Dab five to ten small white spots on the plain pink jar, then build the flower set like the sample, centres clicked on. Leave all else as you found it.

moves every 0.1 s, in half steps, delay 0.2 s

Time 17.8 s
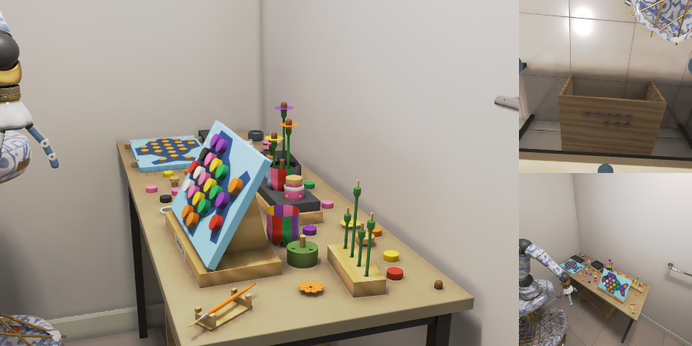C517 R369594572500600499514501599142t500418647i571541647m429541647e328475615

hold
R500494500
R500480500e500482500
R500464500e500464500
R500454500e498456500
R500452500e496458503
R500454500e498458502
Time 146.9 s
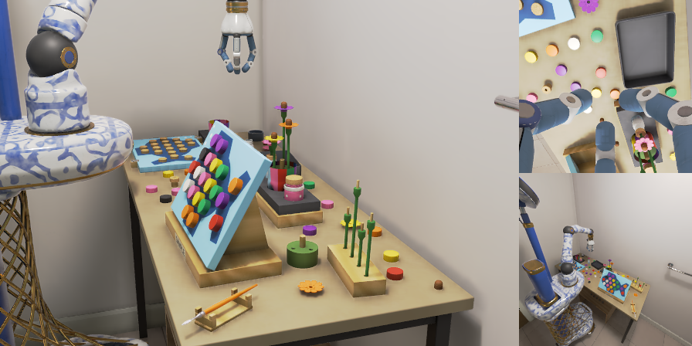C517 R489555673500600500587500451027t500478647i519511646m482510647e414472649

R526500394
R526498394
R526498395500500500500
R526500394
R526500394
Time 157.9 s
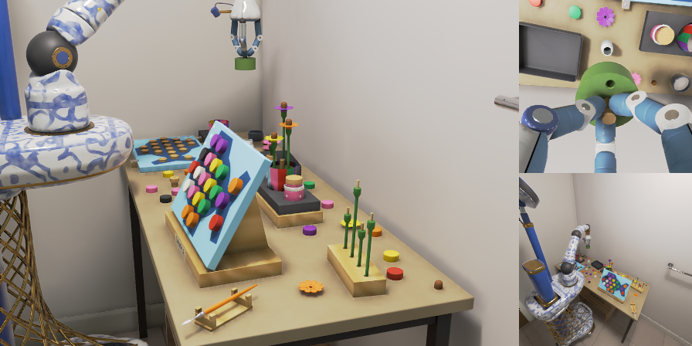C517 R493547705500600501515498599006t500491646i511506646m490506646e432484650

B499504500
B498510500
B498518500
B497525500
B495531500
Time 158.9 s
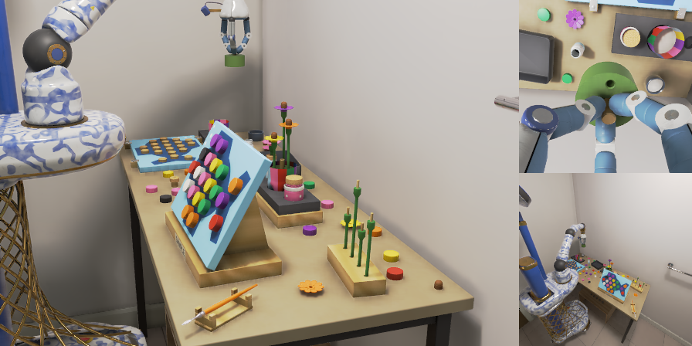C517 R483547725500600502515498599006t500491646i511506646m490506646e423484667

B494543500
B494540500
B494536500
Rt500513493m521490486 B495530500
B497525500
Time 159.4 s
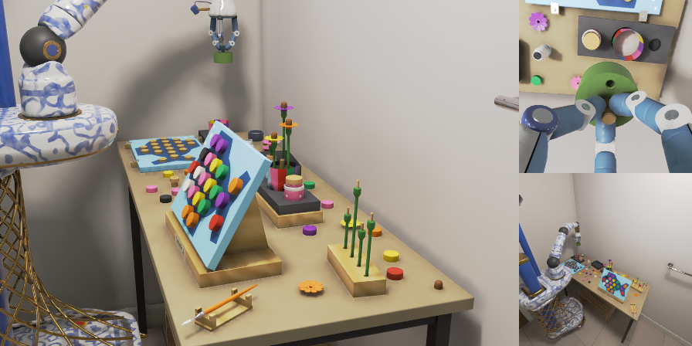C517 R473547746500600502515498599006t500491646i511506646m490506646e413484689

B498519500
B498511501
hold
hold
hold
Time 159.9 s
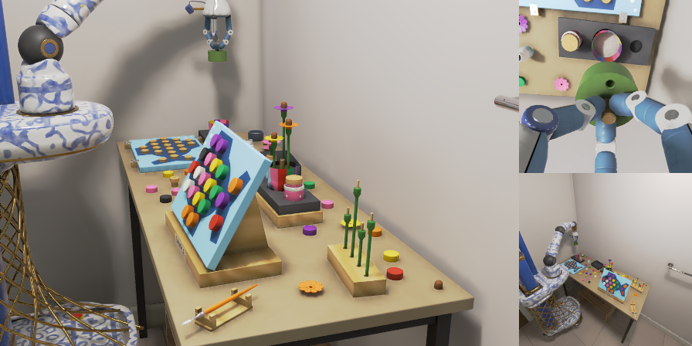C517 R468547756500600502515498599006t500491646i511506646m490506646e408484700

hold
hold
hold
R500504500
R500522500
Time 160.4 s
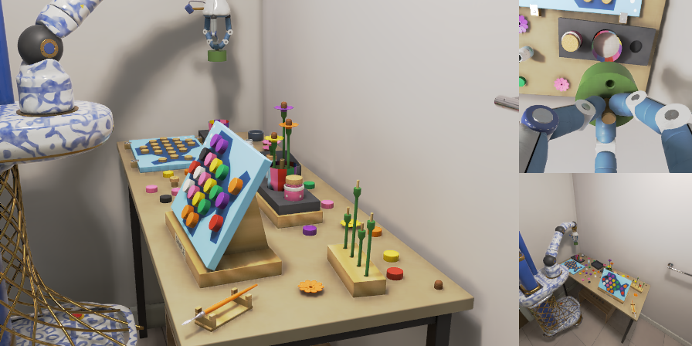C517 R468547755500600502515498599006t500491646i511506646m490506646e408484700

R498546500
R498572502
R498590502
R498598502
R498598502
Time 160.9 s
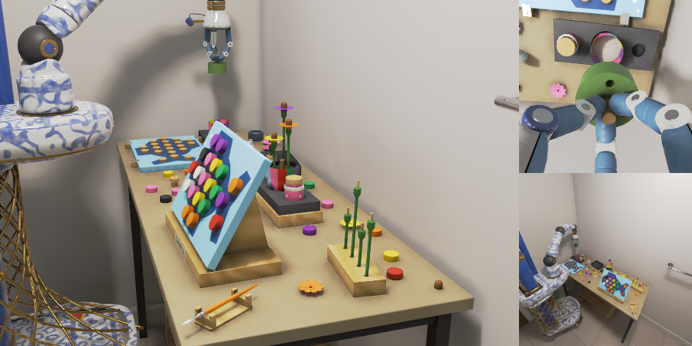C517 R468560756500600502515498599006t500491646i511506646m490506646e408485700

R498598502
R498594502
R500576502
R500550500
R498524500
